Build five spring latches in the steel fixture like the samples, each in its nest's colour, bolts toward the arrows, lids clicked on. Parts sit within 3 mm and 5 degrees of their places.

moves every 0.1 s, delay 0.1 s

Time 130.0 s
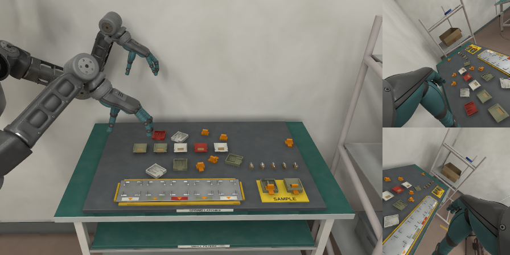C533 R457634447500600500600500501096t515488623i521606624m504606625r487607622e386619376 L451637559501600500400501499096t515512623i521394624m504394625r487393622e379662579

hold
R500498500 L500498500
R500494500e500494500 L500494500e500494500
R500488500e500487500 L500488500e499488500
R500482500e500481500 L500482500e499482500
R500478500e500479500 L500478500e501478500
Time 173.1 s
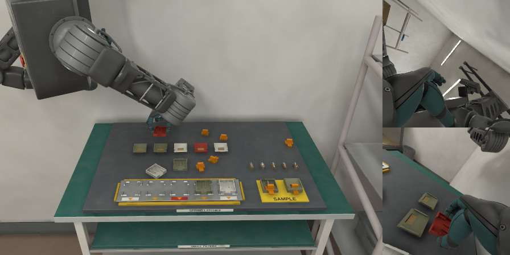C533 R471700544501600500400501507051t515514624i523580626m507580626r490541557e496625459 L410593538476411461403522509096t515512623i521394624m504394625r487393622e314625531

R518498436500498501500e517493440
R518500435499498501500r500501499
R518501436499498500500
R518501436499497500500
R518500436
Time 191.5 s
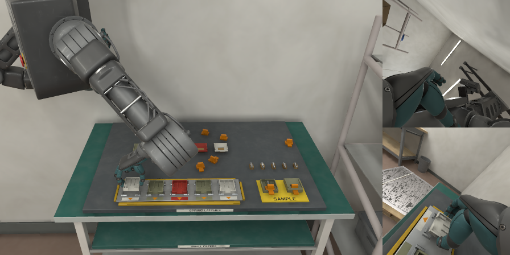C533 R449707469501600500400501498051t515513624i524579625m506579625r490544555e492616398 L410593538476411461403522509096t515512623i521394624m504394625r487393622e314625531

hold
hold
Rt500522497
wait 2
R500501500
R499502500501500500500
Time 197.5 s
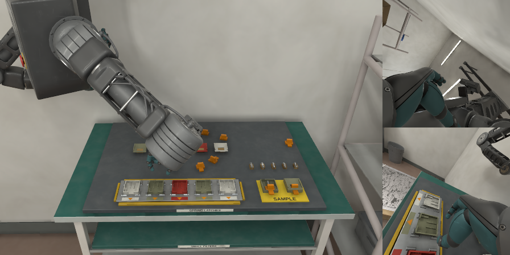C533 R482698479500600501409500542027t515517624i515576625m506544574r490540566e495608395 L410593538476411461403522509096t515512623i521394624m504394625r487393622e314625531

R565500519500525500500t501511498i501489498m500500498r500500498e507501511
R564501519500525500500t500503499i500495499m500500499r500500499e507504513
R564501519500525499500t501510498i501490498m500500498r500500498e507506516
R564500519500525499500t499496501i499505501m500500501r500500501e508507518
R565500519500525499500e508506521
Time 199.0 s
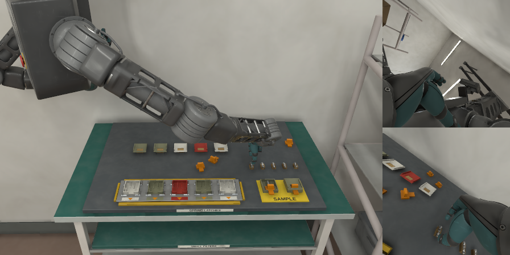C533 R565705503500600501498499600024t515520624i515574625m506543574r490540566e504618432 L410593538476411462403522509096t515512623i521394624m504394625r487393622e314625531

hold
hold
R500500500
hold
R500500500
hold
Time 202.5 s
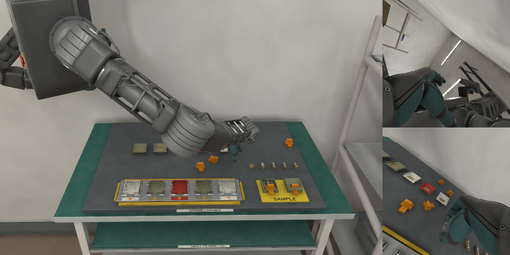C533 R540699495501600501498499600017t515524624i515569625m506543572r490540564e499609402 L410593538476411461403522509096t515512623i521394624m504394625r487393622e314625531

R455500487
R455500487501500501500
R455500487
R455500486
R455500487
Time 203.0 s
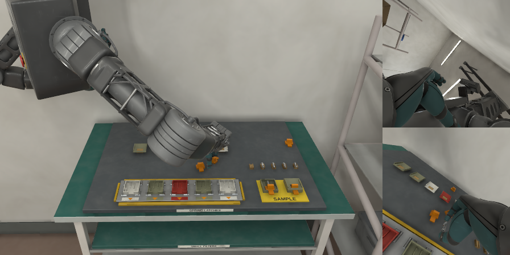C533 R516699488501600501498499600017t515524624i515569625m506543572r490540564e494604390 L410593538476411461403522509096t515512623i521394624m504394625r487393622e314625531

R455500487
R455500487
R455500486
R455500486501500500500
R456500487
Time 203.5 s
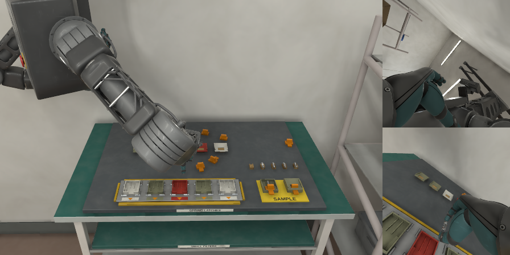C533 R492699480501600502498498600017t515524624i515569625m506543572r490540564e486600381 L410593538476411461403522509096t515512623i521394624m504394625r487393622e314625531

R456500487
R455500487
R455500486
R455500486
R456501487
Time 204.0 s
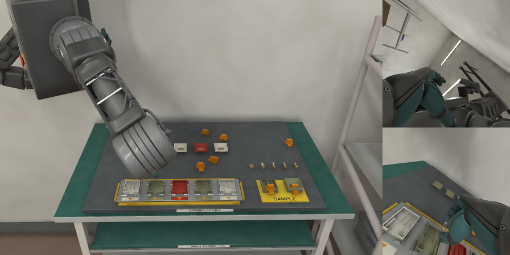C533 R468699473500600502498498600017t515524624i515569625m506543572r490540564e478599374 L410593538476411461403522509096t515512623i521394624m504394625r487393622e314625531

R459503488501501500500
R464506490e487505495
R475512492500500500500
R487515496
R494513498
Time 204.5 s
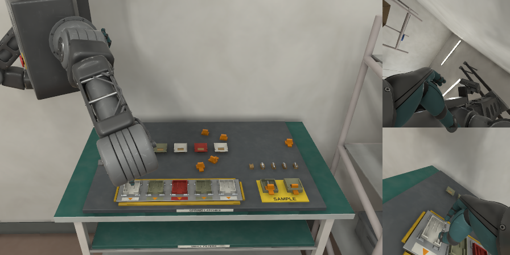C533 R450702468500600503498497600017t515524624i515569625m506543572r490540564e471603372 L410593538476411461403522509096t515512623i521394624m504394625r487393622e314625531

R498508499
hold
R501501500
hold
hold
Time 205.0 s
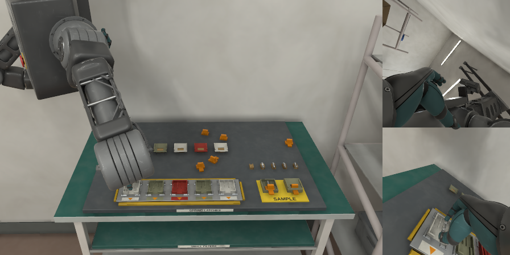C533 R449705467500600503498497600017t515524624i515569625m506543572r490540564e471604372 L410593538476411461403522509096t515512623i521394624m504394625r487393622e314625531

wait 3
R500501500
R500502500
R500504500500499500500
R499507500
R499508500
R499508499
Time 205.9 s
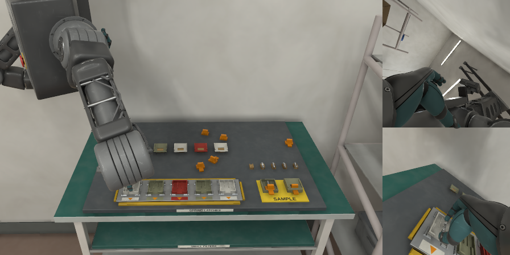C533 R449707467500600503497497600017t515524624i515569625m506543572r490540564e470606373 L410593538476411461403522509096t515512623i521394624m504394625r487393622e314625531

R500505499
R500503500
hold
hold
hold
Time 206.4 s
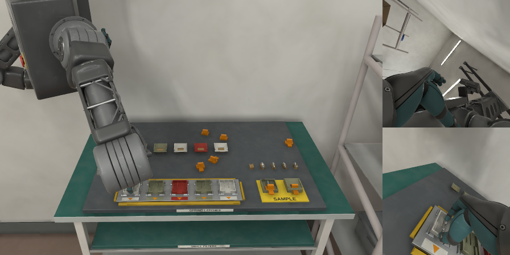C533 R449710467500600503497497600017t515524624i515569625m506543572r490540564e469607373 L410593538476411461403522509096t515512623i521394624m504394625r487393622e314625531

Rt500501500i500499500
Rt500501500i500499500
Rt500498500i500502500
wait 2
Rt500499500m500500501r500500501
R501499500502500500500t500499500i500501500
R501499499504500500500m500500502
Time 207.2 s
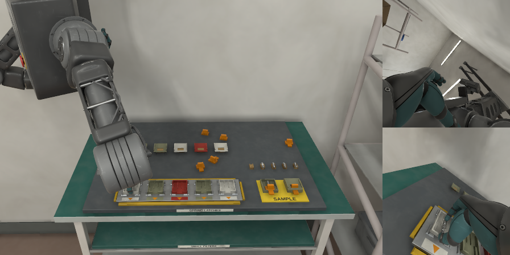C533 R449709467500600504497496600020t515522624i515571625m506543573r490540565e469607373 L410593538476411461403522509096t515512623i521394624m504394625r487393622e314625531

R501498498507500500500r500500501
R500497499511500500500
R499496498512500500500e472497488
R499498497508500500500e474499491
R500500499504500500500
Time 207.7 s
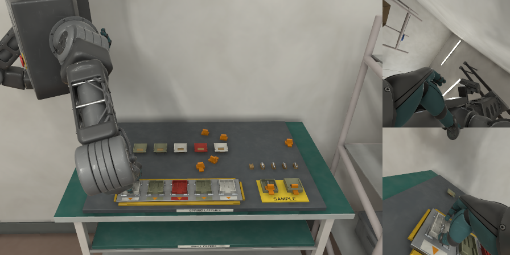C533 R449708467500598520497480598021t515522624i515572625m506543574r490540566e459605368 L410593538476411461403522509096t515512623i521394624m504394625r487393622e314625531

R501500505
R500500509501500500500
R500499512
R500500513
R500500510
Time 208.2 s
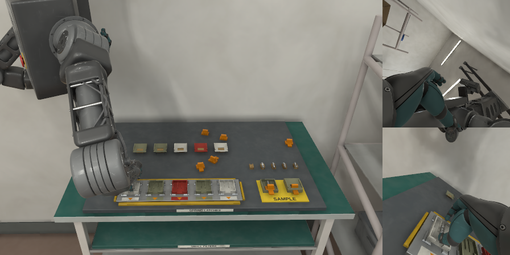C533 R449708472500598522497478598021t515522624i515572625m506543574r490540566e461608370 L410593538476411462403522509096t515512623i521394624m504394625r487393622e314625531

R500500506
R500499501
Rt501500500e504498500
R500496499498500500500
R500494498495500500500
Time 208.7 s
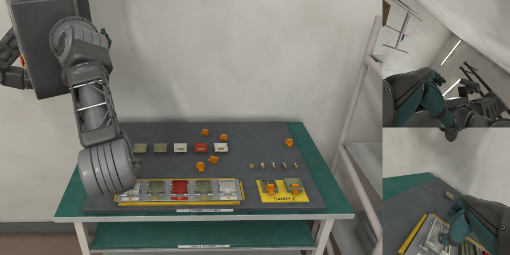C533 R449707473500598520497480598022t515521624i515572625m506543574r490540566e464608371 L410593538476411462403522509096t515512623i521394624m504394625r487393622e314625531

R501490498491500500500
R500488497487500500500
R500490496488499500500
R499494497492499500500
hold
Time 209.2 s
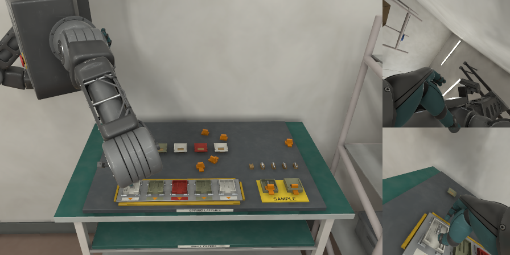C533 R449703470500600503497497600022t515521624i515572625m506543574r490540566e475604375 L410593538476411462403522509096t515512623i521394624m504394625r487393622e314625531

R499500500
hold
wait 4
R500497500t500499500i500502500
R501494500
R503491501
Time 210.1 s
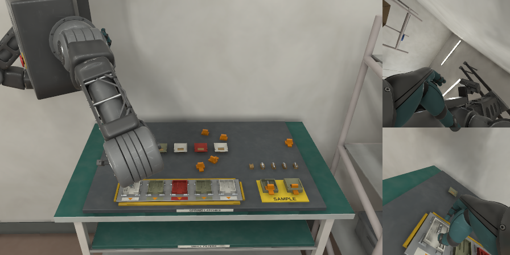C533 R449702470500600502497498600022t515521624i515573625m506543574r490540566e475603374 L410593538476411461403522509096t515512623i521394624m504394625r487393622e314625531

R508490502t500499500
R521493506
R535497511
R550499515
R560500517499500500500
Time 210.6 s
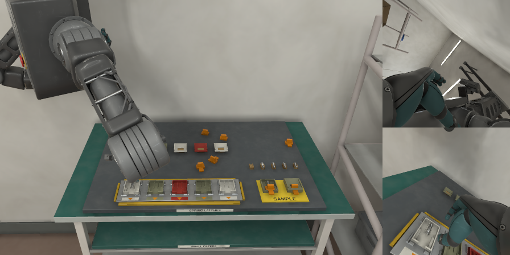C533 R460698474500600502497498600024t515520624i515574625m506543574r490540566e480600377 L410593538476411462403522509096t515512623i521394624m504394625r487393622e314625531

R564500519
R564500520
R564500520
R565500519
R565500520
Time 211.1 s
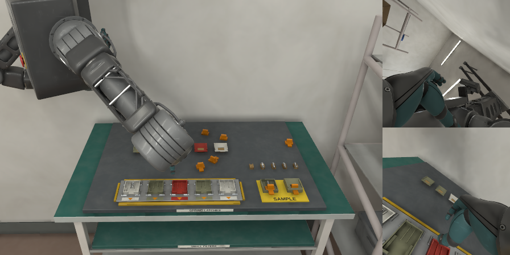C533 R494699484500600502497498600024t515520624i515574625m506543574r490540566e493600387 L410593538476411462403522509096t515512623i521394624m504394625r487393622e314625531

R565500520499500500500
R564500519
R564499519
R564500519
R563500520
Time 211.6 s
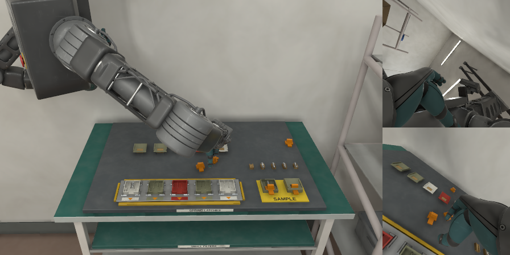C533 R528698494500600501497499600024t515520624i515574625m506543574r490540566e502605402 L410593538476411462403522509096t515512623i521394624m504394625r487393622e314625531

R559500518
R552501515e511510537
R537503510
R522502506
R509503502
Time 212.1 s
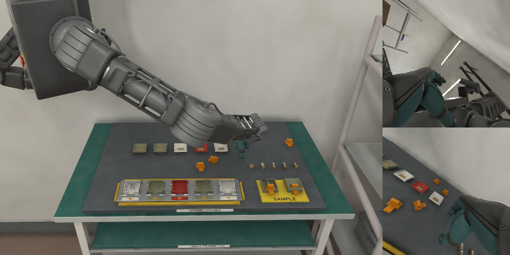C533 R554699503500600501497499600024t515520624i515574625m506543574r490540566e506610419 L410593538476411462403522509096t515512623i521394624m504394625r487393622e314625531

hold
hold
hold
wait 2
B503498500
B513492500
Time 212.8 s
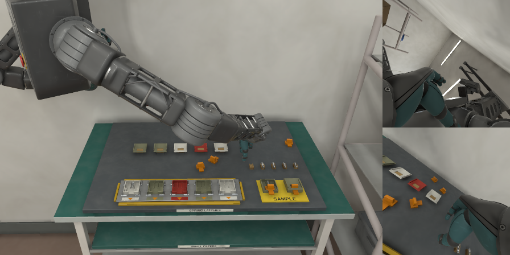C533 R555699503501600501498499600024t515520624i515574625m506543574r490540566e507610419 L410593538476411461403522509096t515512623i521394624m504394625r487393622e314625531

B528484500
B541478500
B547474500
B547473500
B541477500
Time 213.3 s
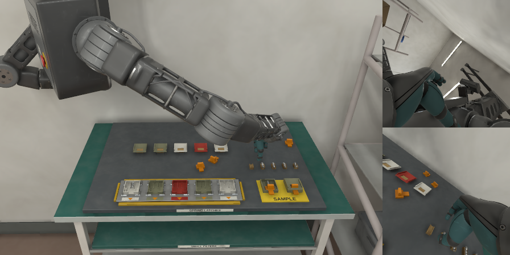C533 R576699503501600501498499600024t515520624i515574625m506543574r490540566e529610420 L431593538476411461403522509096t515512623i521394624m504394625r487393622e337625531

B530483500
R498501501 B515491500
hold
hold
hold
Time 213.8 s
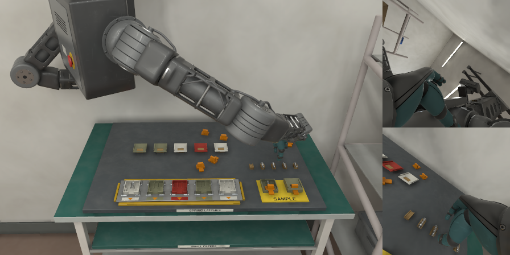C533 R588699503500600501498499600024t515520624i515574625m506543574r490540566e539610420 L443593538476411462403522509096t515512623i521394624m504394625r487393622e347625531

hold
hold
hold
R500503500
R500506500
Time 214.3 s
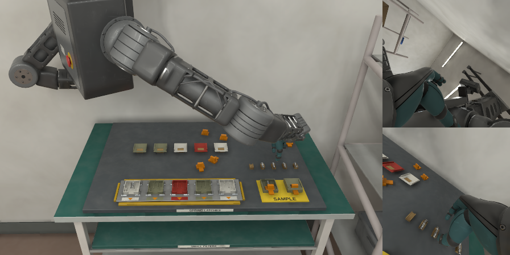C533 R588700503501600501498499600024t515520624i515574625m506543574r490540566e539611420 L443593538476411461403522509096t515512623i521394624m504394625r487393622e346625531

R499512500
R499516501
R500515500
R500509500
R500504499
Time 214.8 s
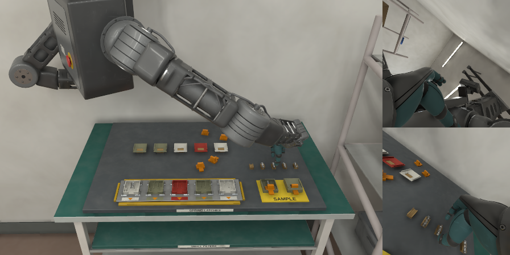C533 R588706503501600501497499600024t515520624i515574625m506543574r490540566e537614423 L443593538476411461403522509096t515512623i521394624m504394625r487393622e346625531

hold
hold
R500500501
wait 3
R500502500
R500505500
R500510500
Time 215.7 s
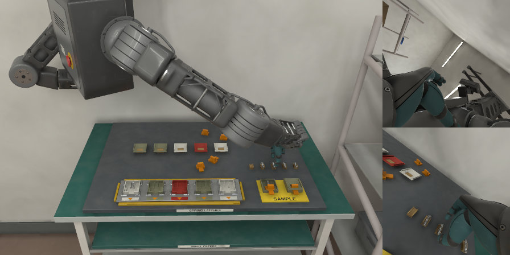C533 R588707503501600501498499600024t515520624i515574625m506543574r490540566e537615424 L443593538476411461403522509096t515512623i521394624m504394625r487393622e346625531

R500513500500501500500
R500511500
R500507500
R500503500
hold
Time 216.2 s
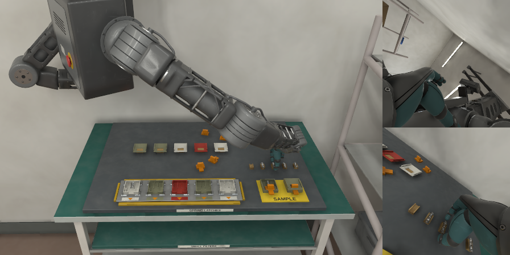C533 R588712504501600501498499600024t515520624i515574625m506543574r490540566e536618427 L443593538476411462403522509096t515512623i521394624m504394625r487393622e346625531

hold
Rt500505500i500496500
hold
hold
Rt500504500i500496500
Rt500503500
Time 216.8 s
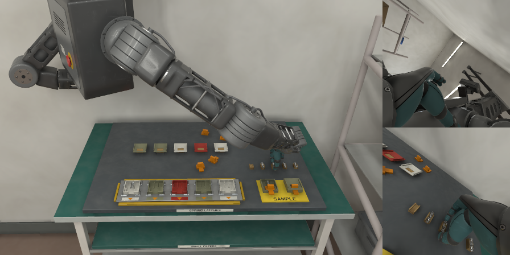C533 R588712503501600501498499600016t515525624i515570625m506543574r490540566e536618427 L443593538476411461403522509096t515512623i521394624m504394625r487393622e346625531

Rt500503500i500496500
Rt500501500i500499500
Rm500500499r500500499
R500498500m500500498r500500498
R500495500t500502499i500497499
R497486499m500500498
R492475498
R483471494i500498500e505478470
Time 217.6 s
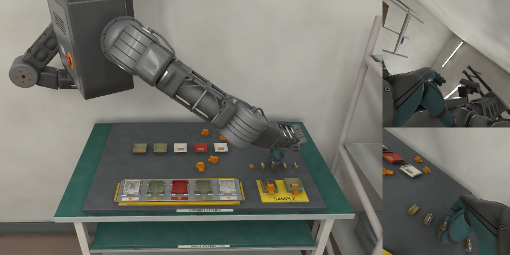C533 R587708503501600501498499600016t515525624i515569625m506543572r490540564e537614422 L443593539476411461403522509096t515512623i521394624m504394625r487393622e346625531

R472475491
R461485488t500503500
R456493487
R455498487
R455500487
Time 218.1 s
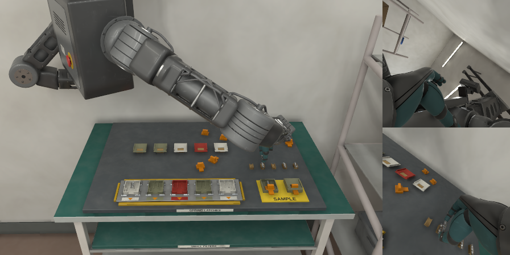C533 R569699498501600501499499600016t515525624i515570625m506543571r490540564e535605404 L443593538476411461403522509096t515512623i521394624m504394625r487393622e346625531

R454501487
R454500486e492489479
R455500486
R456500486
R455500487501500501500
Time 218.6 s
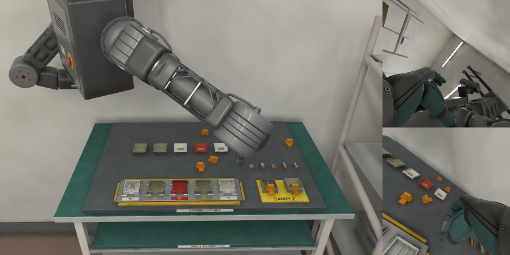C533 R545699490501600501498499600016t515525624i515570625m506543571r490540564e530601393 L443593538476411461403522509096t515512623i521394624m504394625r487393622e346625531

R455500487
R455500486
R454500487
R455500487
R455500487
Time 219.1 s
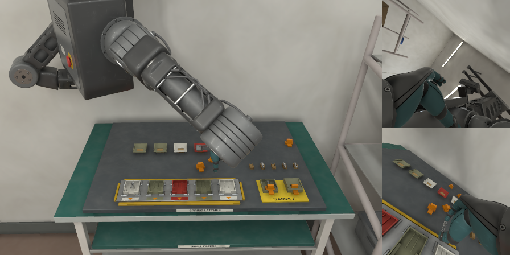C533 R521699483500600502498498600016t515525624i515570625m506543571r490540564e522600384 L443593538476411461403522509096t515512623i521394624m504394625r487393622e346625531

R455500486
R455500486501500500500
R456500486
R455500487
R455500487
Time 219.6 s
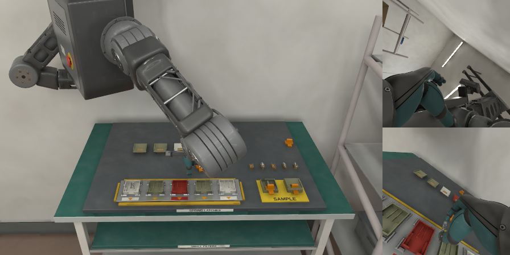C533 R497699475500600503498497600016t515525624i515570625m506543571r490540564e513601377 L443593538476411461403522509096t515512623i521394624m504394625r487393622e346625531

R455500487
R457501487
R461504488
R470509491
R481515494
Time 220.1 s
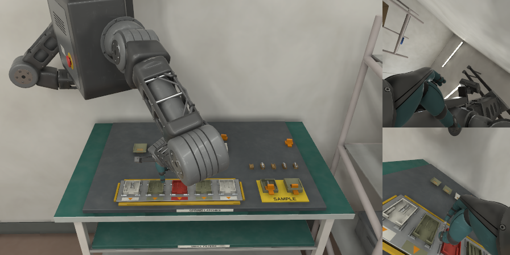C533 R475700469500600503498497600016t515525624i515570625m506543571r490540564e504604373 L443593538476411461403522509096t515512623i521394624m504394625r487393622e346625531

R490515497
R496510499
R499505500
hold
hold
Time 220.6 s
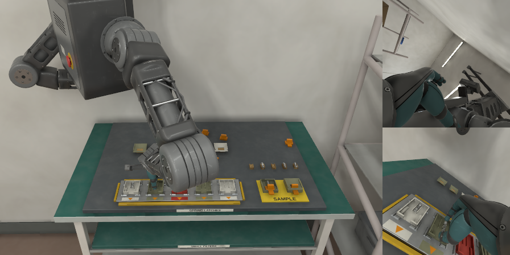C533 R471705467500600503498497600016t515525624i515570625m506543571r490540564e502607374 L443593538476411461403522509096t515512623i521394624m504394625r487393622e346625531

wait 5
R500501500
R500502500
R500505500
R500507499501499499500e501503503
R500508499
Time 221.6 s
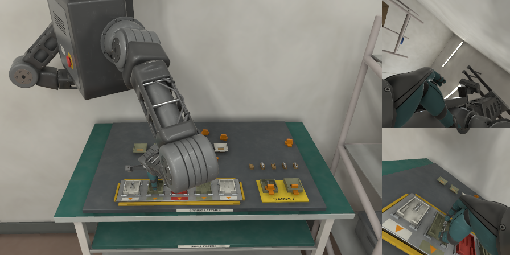C533 R471707468500600503498497600016t515525624i515570625m506543571r490540564e502608374 L443593538476411461403522509096t515512623i521394624m504394625r487393622e346625531

R500508500500500500500
R500506501
R500503500
hold
hold
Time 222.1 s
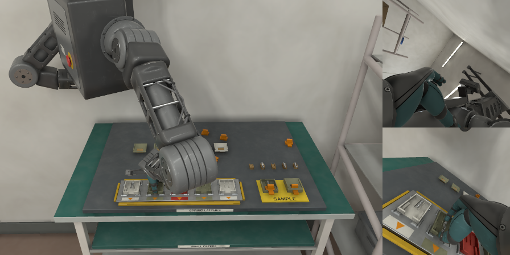C533 R471710467500600503497497600016t515525624i515570625m506543571r490540564e502609375 L443593538476411461403522509096t515512623i521394624m504394625r487393622e346625531

hold
Rt499501500
Rt500501500i500499500
Rt500499500i500501500
Rt500497500i500503500
Ri500503500
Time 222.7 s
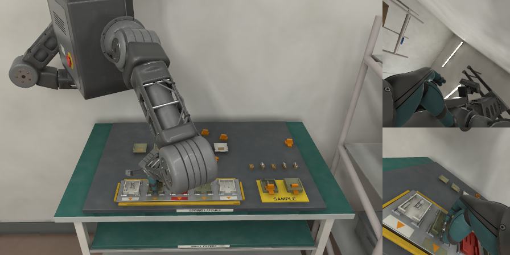C533 R471710467500600503497497600017t515524624i515570626m506543571r490540564e502609375 L443593538476411461403522509096t515512623i521394624m504394625r487393622e346625531

hold
Rm500500502r500500501
R500500500503500500500r500500502
R501499499506500500500m500500502
R500497498509500500500m500500502
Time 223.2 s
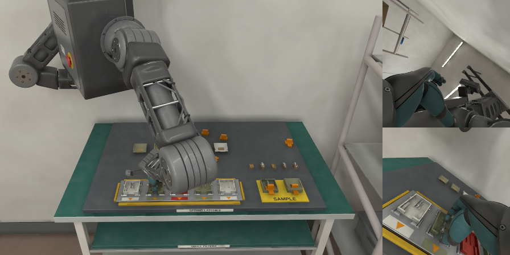C533 R471710467500600506497494600021t515522624i515573626m506543573r490540565e501608374 L443593538476411461403522509096t515512623i521394624m504394625r487393622e346625531

R500496499512501500500
R499497497511500500500
R499499497506500500500
R501500502503500500500
R501500508
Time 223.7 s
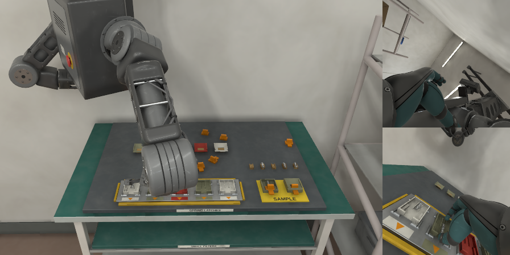C533 R471708467500598521497479598021t515522624i515573626m506543574r490540566e492606369 L443593538476411461403522509096t515512623i521394624m504394625r487393622e346625531

R500500511
R500500513
R500499512
R500499508
hold
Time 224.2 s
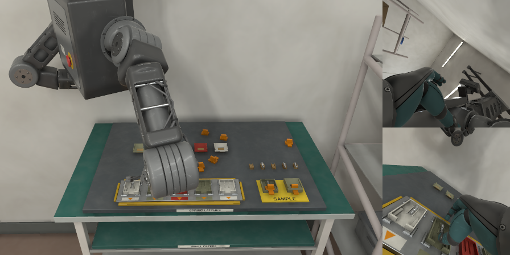C533 R471708473500598522497478598021t515522624i515573626m506543574r490540566e494610372 L443593538476411462403522509096t515512623i521394624m504394625r487393622e346625531

Rt501500500
R500498500499500500500
R500495499496500500500
R501492497493500499500
R501489497489500499500
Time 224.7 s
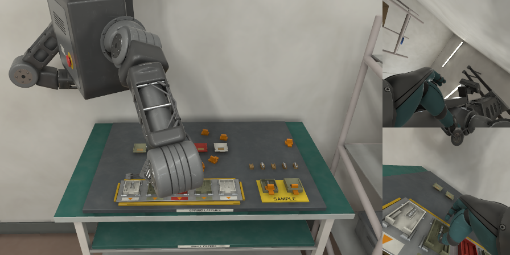C533 R471707473500598518498482598022t515521625i515573626m506543574r490540566e498609373 L443593538476411461403522509096t515512623i521394624m504394625r487393622e346625531

R499489496487499500500
R499492497490499501500
R499496497494500501500
hold
hold
